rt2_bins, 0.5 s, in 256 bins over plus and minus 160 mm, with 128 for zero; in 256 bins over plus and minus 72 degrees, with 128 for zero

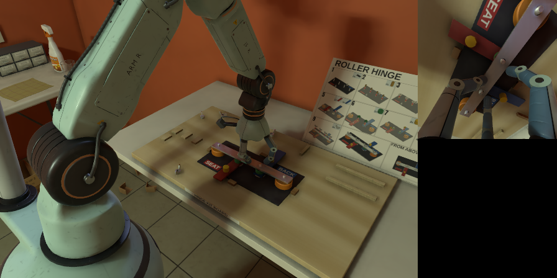R 436 -71 70, -2 1 -100, 100 -3 -2, 51, tips 0 -8 144, 39 24 147, -40 24 146. Base. Camera -188 -453 650, 62 54 -57, 64 -77 -4

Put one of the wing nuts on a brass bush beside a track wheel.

0 128 127 144 128 128 128 66 128 94 129 139 134 128 117 134 128 128 128 128
